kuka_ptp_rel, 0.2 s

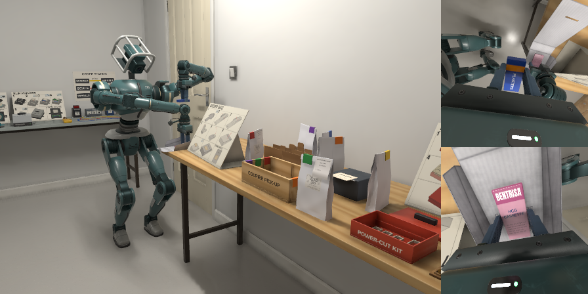R joints 88 -13 -101 58 -86 80 -15, 461 132 18, -1 0 -100, -100 7 1, 53. L joints 133 57 -101 122 -57 99 -27, 326 216 268, 0 0 -100, 100 -5 0, 35. Torso joints 278. Base. Camera 2108 -826 435, -78 58 -22, 60 80 0

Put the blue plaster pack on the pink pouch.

R: PTP_REL {A1 -0.38, A2 -0.13, A3 -0.23, A4 -0.33, A5 -0.14, A6 -0.27, A7 -0.16}
R: GRIP(68.3)
L: GRIP(31.7)
